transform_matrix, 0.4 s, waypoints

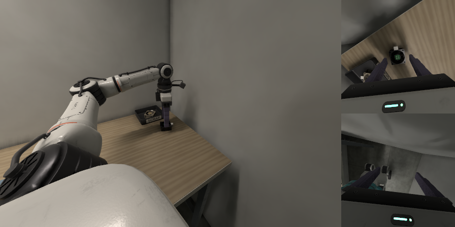R 396 -315 306, 0 0 -100, 0 -100 0, 128. L 403 515 54, 0 0 -100, -43 -90 0, 80. Base. Head 54 30. Camera 122 73 400, 50 70 -50, 81 -58 0
right matrix: 1.000 0.001 0.000 0.396 0.001 -1.000 0.000 -0.315 0.000 0.000 -1.000 0.306; gripper: 0.128
left matrix: 0.902 -0.432 -0.005 0.403 -0.432 -0.902 0.003 0.515 -0.006 -0.001 -1.000 0.054; gripper: 0.080
base: 0.000 0.000 0.000
head: 0.951 0.528

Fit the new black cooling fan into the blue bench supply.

right matrix: 1.000 0.001 -0.001 0.396 0.001 -1.000 0.000 -0.314 -0.001 0.000 -1.000 0.306
left matrix: 0.911 -0.412 0.002 0.404 -0.412 -0.911 -0.002 0.517 0.003 0.001 -1.000 0.017
